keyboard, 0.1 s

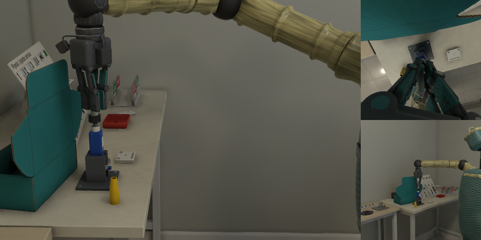R -198 281 998, 0 100 0, 57 0 82, 9. Camera 485, 0 31 95, 100 -1 0

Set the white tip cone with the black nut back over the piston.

> f1 q1 x9
